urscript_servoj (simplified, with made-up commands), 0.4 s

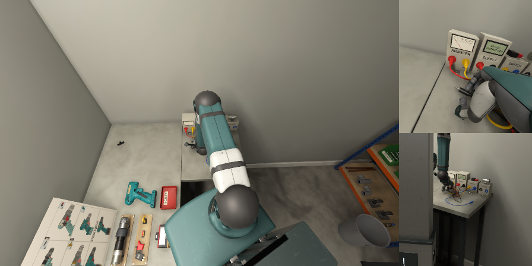R joints 16 76 105 -47 38, 576 -114 8, 35 29 -89, 70 -71 4, 10, tips 17 29 107, 18 65 108, 6 43 74. Torso joints 886. Base. Camera 5 138 950, 53 -28 -80, -47 -88 0
servoj([0.2795, 1.3195, 1.8369, -0.8259, 0.6643])
rq_move(229)
set_thumb([0.017, 0.029, 0.107])
set_index([0.018, 0.065, 0.108])
set_middle([0.006, 0.043, 0.074])
set_torso([0.886])
set_base([0.000, 0.000, 0.0000])

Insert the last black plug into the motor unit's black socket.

servoj([0.2894, 1.3574, 1.7806, -0.8076, 0.6635])
rq_move(227)
set_base([0.000, 0.000, 0.0001])
